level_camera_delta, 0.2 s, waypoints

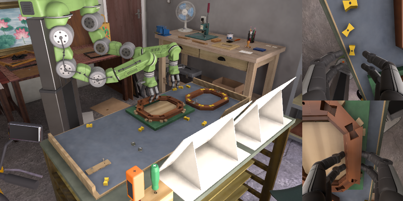R -20 690 1352, 0 100 -1, -66 1 76, 34, tips 18 -24 146, 18 26 146, -18 26 146, -18 -25 146. L 138 699 1572, 0 100 0, 34 0 -94, 47, tips 18 31 146, 18 -31 146, -18 -31 146, -18 31 146. Base. Camera 1633, -1 46 89, 100 2 0

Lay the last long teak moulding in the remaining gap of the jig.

R502510498500501500486t500512496i500481494m500481494r500518494 L500499501500500500501t500500500i500500500m500500500r500500500 B500500500
